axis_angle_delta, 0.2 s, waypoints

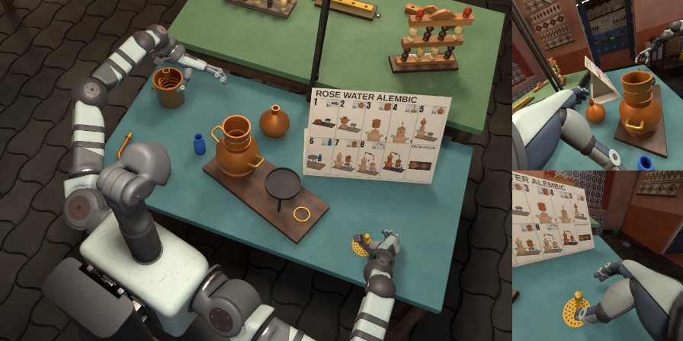R 500 -386 108, 31 53 -79, 86 -50 0, 62, tips 13 3 104, 20 75 105, 5 80 105, -9 34 56. L 572 263 237, -34 -46 -82, -67 73 -13, 81, tips 13 31 89, 18 -110 90, 3 -110 91, -11 -111 88. Base. Camera -186 -435 1427, 44 29 -85, 57 -82 1

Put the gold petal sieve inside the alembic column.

right position: 0.4 0.6 -1.0; gripper: 4.2; thumb: 0.0 1.2 0.0; index: 0.0 -1.1 0.0; middle: 0.0 -1.1 0.0; ring: 0.0 0.0 0.0
left position: 0.0 0.0 0.0; gripper: 8.0; thumb: 0.0 0.0 0.0; index: 0.0 -0.1 0.1; middle: 0.0 0.0 0.0; ring: 0.1 0.1 0.1
